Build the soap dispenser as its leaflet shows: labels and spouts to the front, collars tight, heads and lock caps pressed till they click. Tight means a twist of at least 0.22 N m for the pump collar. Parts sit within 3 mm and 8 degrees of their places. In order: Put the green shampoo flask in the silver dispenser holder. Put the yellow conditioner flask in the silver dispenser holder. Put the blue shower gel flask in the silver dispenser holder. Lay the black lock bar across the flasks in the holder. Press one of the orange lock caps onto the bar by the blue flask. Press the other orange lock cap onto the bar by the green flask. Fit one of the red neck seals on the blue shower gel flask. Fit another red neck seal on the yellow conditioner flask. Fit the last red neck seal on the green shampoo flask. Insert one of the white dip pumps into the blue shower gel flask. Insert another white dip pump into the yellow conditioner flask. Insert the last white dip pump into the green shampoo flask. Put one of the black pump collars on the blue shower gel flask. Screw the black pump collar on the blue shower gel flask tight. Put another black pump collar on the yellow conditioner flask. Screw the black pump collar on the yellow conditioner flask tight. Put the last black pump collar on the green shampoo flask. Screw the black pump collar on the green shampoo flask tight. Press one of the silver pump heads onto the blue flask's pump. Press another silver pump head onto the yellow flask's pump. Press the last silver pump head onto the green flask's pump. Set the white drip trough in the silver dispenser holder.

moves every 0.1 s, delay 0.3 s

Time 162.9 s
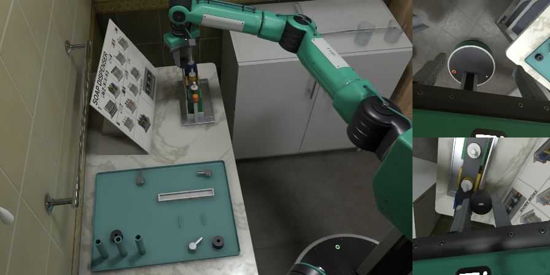C552 R485741522500600499422499438033e576703507 L537709295500600500444500583110e611676241

R506521514501492500500
R503521504
R501513499500499500500
hold
hold
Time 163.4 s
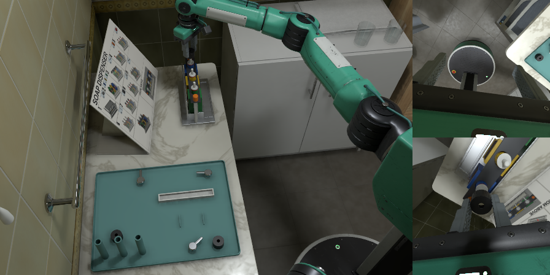C552 R489749535500600500439500421033e578703508 L537709295500600500443500583110e611676241

hold
R502500499
R502502499
R502504499
R502504500
R501504500
R501504500
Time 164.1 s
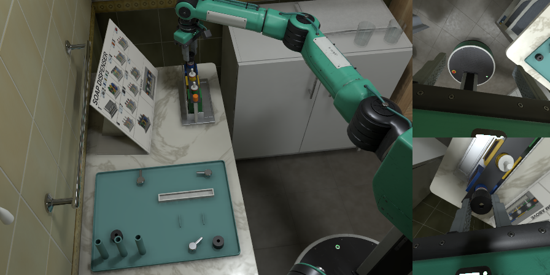C552 R489751535500600500439500421033e578703508 L537709295500600500444500583110e611676241

R501505500e497503499
R501507500e498505499
R501506500
R502504499
R502503499
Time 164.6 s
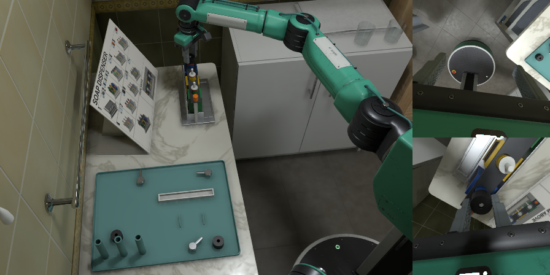C552 R489754535500600500439500421033e578704508 L538709295500600500443500582110e611677242

hold
R501500500
hold
hold
R501500500500507501500
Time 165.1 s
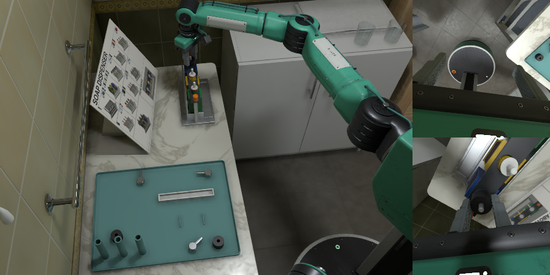C552 R489756535501600500439500421033e578704508 L537709295500600500444500583110e611676241

R501500500500525501500
R501500500500541501500
R501500500500548501500
R501500500500549501500
R501500500500549501500
R501500500500549501500
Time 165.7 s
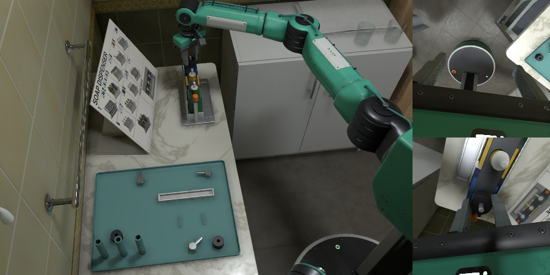C552 R489756535501600500413500451033e578704508 L537709295500600500443500583110e611676242

R501500500501549501500
R501500500501549501500
R501500500501549501500
R501500500500549502500
R501500500500550502500
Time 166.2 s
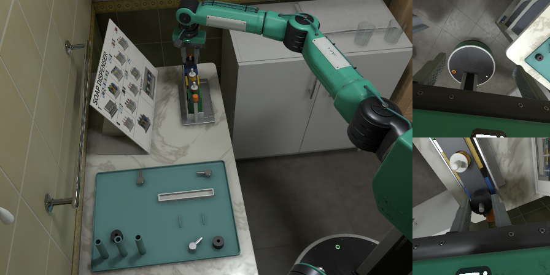C552 R489756535501600500406501535033e578703508 L537709295500600500444500583110e611676242

R501500500501550501500
R501500500501549501500
R501500500501549501500
R501500500500549501500
R501500500500549501500
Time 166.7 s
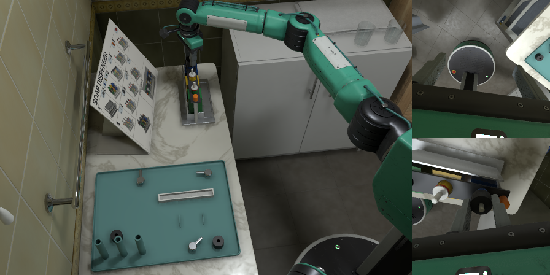C552 R489756535501600499467501595033e578702508 L538709295500600500443500583110e611676242

R501500500500549501500
R501500500501549500500
R501500500500549500500
R501500500500549501500
R501500500500550501500
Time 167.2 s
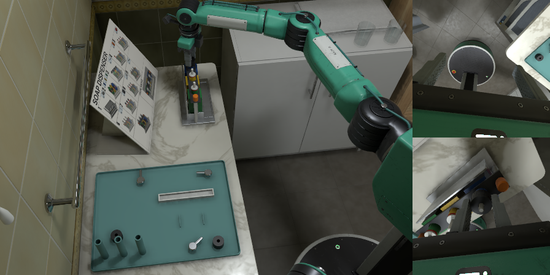C552 R489757535500600499551501586033e578701508 L537709295500600500444500583110e611676242

R501500500500549500500
R501500500500550500500
R501501499500549500500
R502500499500549500500
R502500499500549500500
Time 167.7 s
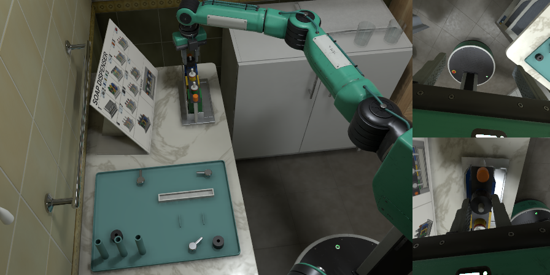C552 R489757535500600499599500516033e578700508 L538709295500600500444500583110e611676242

R501500499500550500500
R501500499500550500500
R501500499500549500500
R501501499500549501500
R501500499500549501500
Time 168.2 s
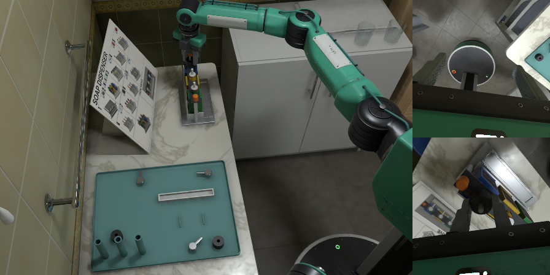C552 R489757535500600500575500434033e578699508 L537709295500600500444500583110e611676242

R501500499500545501500
R501500499500528500500
hold
hold
R501500499499500501515
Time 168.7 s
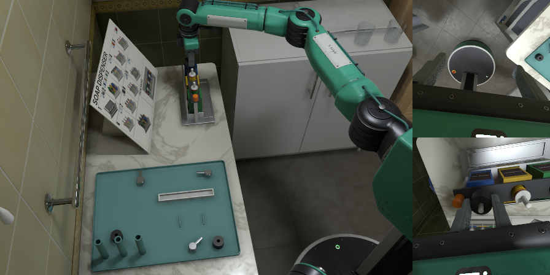C552 R489757535500600500503500400033e578698508 L538709295500600500443500583110e611676242

R501501499499500501506
R501502499499496500500
R501501501500477500500
R501500500500456500500
R501498499500445500500e498502499
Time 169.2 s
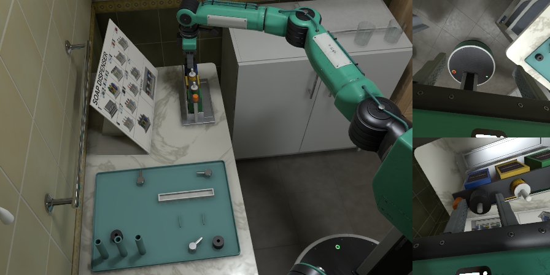C552 R489757535500600500500500400039e578698508 L538709295500600500443500583110e611676242

R502497499500443500500
R501498500500442500500
R501498500500442500500
R501498500500442500500e498503499
R502498500500443500500
